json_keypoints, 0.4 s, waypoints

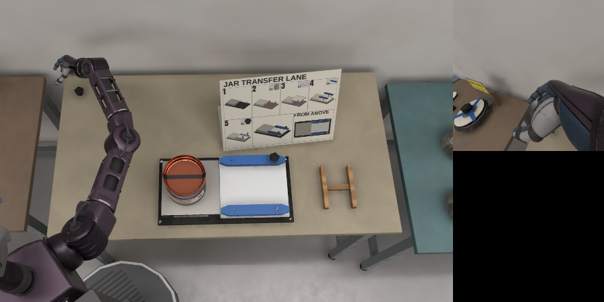R 651 -369 247, 24 75 -61, 90 -41 -15, 32, tips 13 8 104, 13 70 105, 5 37 62, -8 34 55, -18 33 50. Base. Camera -325 -272 1608, 28 -25 -93, -62 -78 3
{"arm": {"points": [622.2, -459.2, 321.0, 627.4, -358.2, 251.3, 674.7, -379.5, 243.6], "thumb": [12.9, 8.4, 104.3], "index": [12.9, 69.9, 104.9], "middle": [5.3, 36.8, 62.1], "ring": [-8.3, 33.6, 55.2], "little": [-17.9, 33.0, 50.1]}, "base": [0.0, 0.0, 0.000]}

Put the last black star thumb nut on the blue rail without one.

{"arm": {"points": [620.1, -463.3, 228.9, 628.5, -363.2, 158.3, 674.9, -386.5, 150.3], "thumb": [13.0, 8.2, 104.3], "index": [13.0, 70.1, 104.9], "middle": [5.4, 36.8, 62.2], "ring": [-8.5, 33.9, 54.6], "little": [-17.7, 33.0, 50.3]}, "base": [0.0, 0.2, 0.000]}
